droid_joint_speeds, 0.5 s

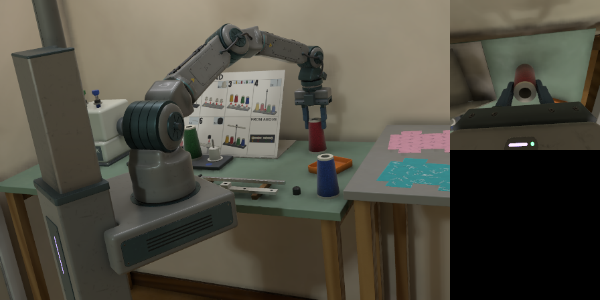R joints -30 67 -30 50 30 69 -24, 721 214 90, 0 0 -100, 49 -87 0, 45. Torso joints 484. Base. Camera -426 -1098 595, 49 82 -30, 83 -55 -13

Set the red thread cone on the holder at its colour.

[-0.30, -0.52, -0.12, 0.77, -0.03, -0.17, -0.10, 0.69, 0.001, 0.000, 0.000, 0.000]
